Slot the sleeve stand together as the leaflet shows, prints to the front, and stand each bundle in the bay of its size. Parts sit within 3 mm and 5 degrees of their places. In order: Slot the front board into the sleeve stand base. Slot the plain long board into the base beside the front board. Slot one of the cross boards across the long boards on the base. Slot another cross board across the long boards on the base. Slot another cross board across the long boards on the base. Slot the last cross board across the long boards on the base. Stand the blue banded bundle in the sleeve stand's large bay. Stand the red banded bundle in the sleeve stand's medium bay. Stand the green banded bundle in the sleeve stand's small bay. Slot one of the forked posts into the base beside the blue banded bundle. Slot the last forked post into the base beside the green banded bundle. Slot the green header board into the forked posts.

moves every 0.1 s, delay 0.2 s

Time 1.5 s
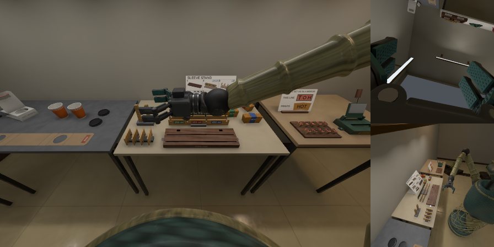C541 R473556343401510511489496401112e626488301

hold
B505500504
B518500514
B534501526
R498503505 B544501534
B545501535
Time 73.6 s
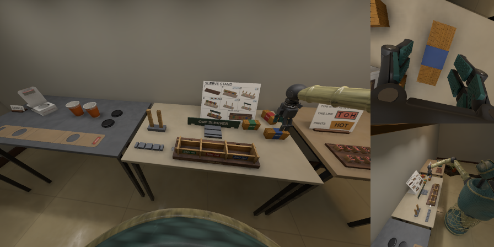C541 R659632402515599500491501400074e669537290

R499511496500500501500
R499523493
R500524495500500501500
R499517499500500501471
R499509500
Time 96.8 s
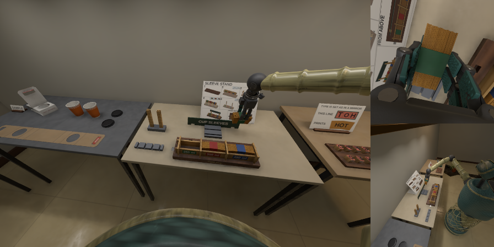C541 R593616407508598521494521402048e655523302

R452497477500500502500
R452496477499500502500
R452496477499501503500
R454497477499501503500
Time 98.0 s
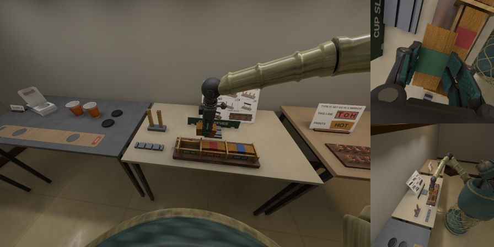C541 R532612377505599510489511401048e626506319

R468512484
R478520489498501500500
R490520494
R498515499
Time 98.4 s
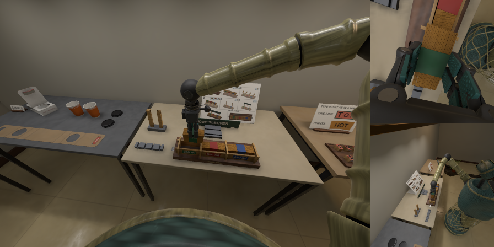C541 R514614368510600500488501401048e609504328

R500508500
hold
hold
hold
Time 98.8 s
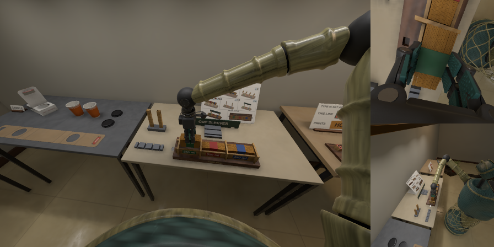C541 R512621367509600499487500401048e606507331

hold
hold
R500500500
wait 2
R500500499
hold
R500500500
R499500502
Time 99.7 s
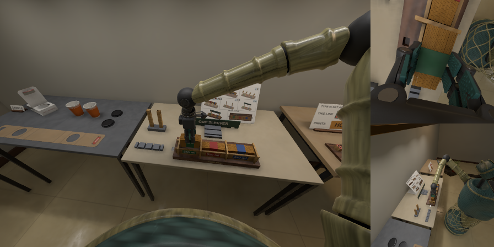C541 R512621367509600499487500401048e606507331

R499502502
R499505501
R499508500
R500512500
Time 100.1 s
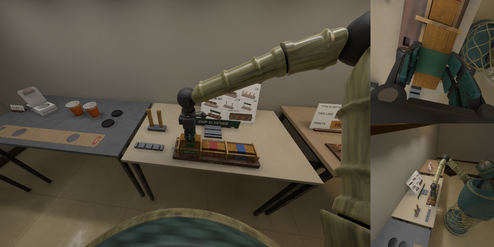C541 R512622367509600499487500401048e606507332

R500516500
R500517500500500501500
R500517500
R500514500
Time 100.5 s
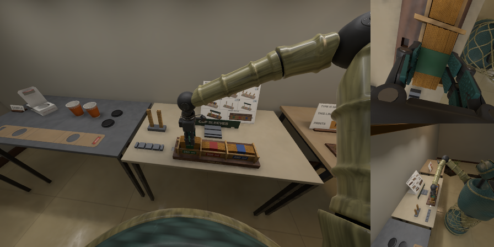C541 R511627367509600499487500401048e605510334

R499511500
R499508500
R500505500
hold
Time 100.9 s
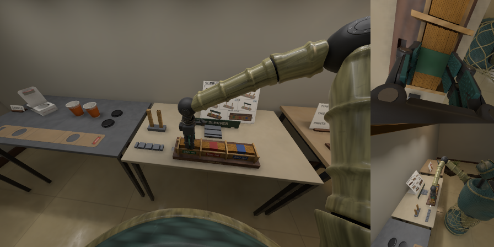C541 R511633367508600499487500401048e604513336

hold
R500501499499500500514
hold
hold
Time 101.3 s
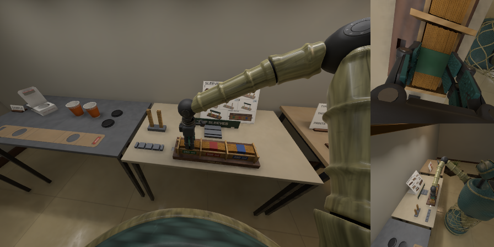C541 R511635367508600499487501401048e604513337

R500500500
R500498500
R500488500
R498477502501499500500
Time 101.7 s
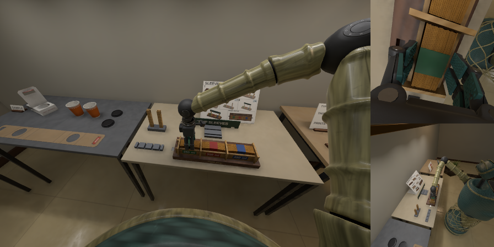C541 R512635367508600499487500401062e604514337

R493474507502494499500
R487477512503489499486
R483483516504486500500
R482487518505485500500
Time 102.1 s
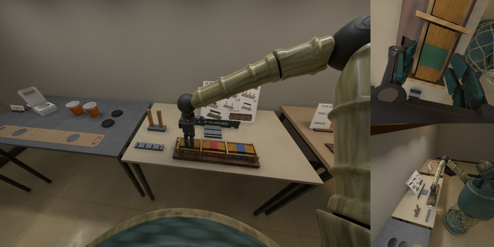C541 R510627369509600500491501400062e604510335

R482490518506484500500
R481490519506483501500
R481490520506482501500
R481490520505482500500
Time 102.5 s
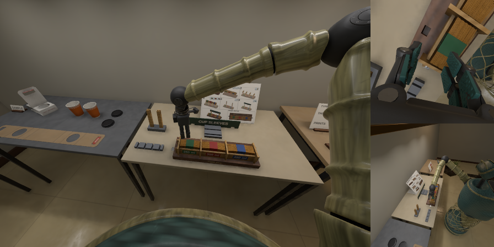C541 R504621375508599508510507401048e599509336

R479490520504482498500
R479490520503483497500
R479490520502483496500
R480490520501482495500
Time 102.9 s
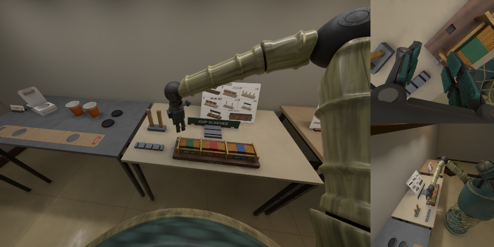C541 R495617384505598517536514408048e594510338

R480490521502482495500
R479490521502483495500
R479489521502483495500
R479490521502482495500
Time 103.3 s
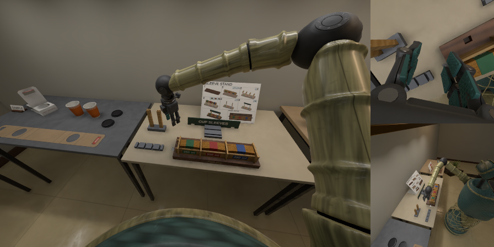C541 R485612394507597521563512424048e586512341

R479490520502482495500
R479490520502483495500
R479489521502483495500
R479490521502482495500
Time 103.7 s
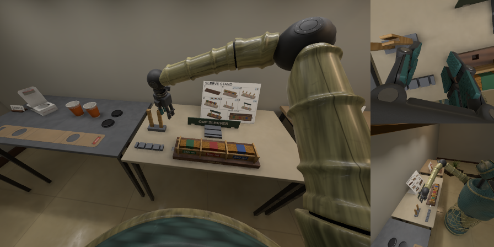C541 R476607403508596525582508443048e577514344

R480491520503482496500
R481494519503483497500
R482498517502485498500
R485503515502487498500
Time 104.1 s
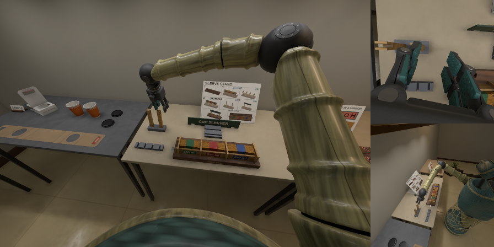C541 R468603411508595529593503464048e568516346

R490508510502492499500
R496511504501496500500
R499508501
hold
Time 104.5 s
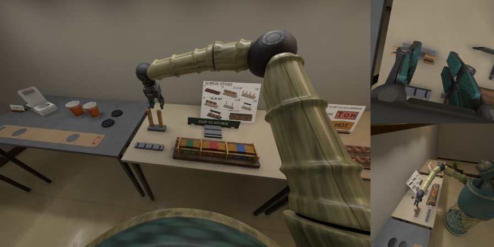C541 R461604418505594533599500486048e563520349

hold
hold
R501510501
R501522502499501500500
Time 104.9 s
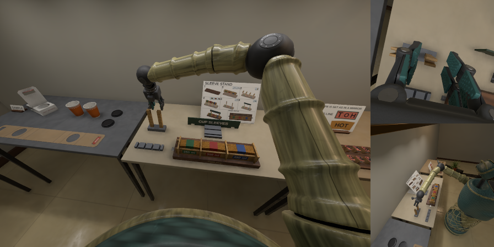C541 R460606419504594533599500487048e563522349

R500529502
R500530501
R500530499
R500527499
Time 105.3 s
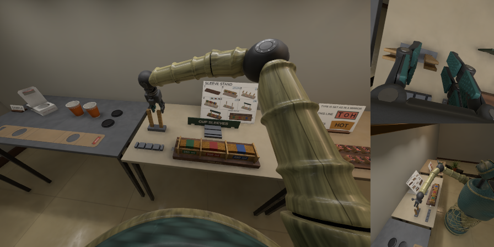C541 R461614420505594532599500486048e562526351

R500520500
R500513500
R500506500
hold
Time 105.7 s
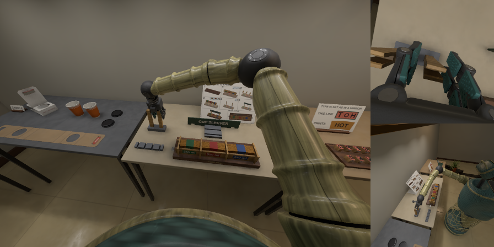C541 R461625419505594533599500486048e561531353

hold
R500500499500500500460
R500500499500500500460
R500500500500500500460
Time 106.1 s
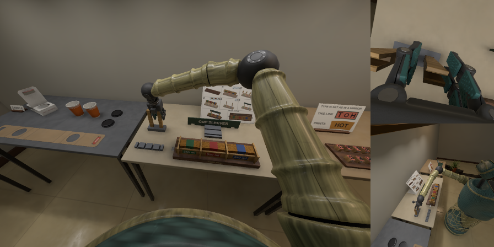C541 R461627420505594533599500486048e561532353

R500499500500500500470
hold
hold
R500498500
R500490500
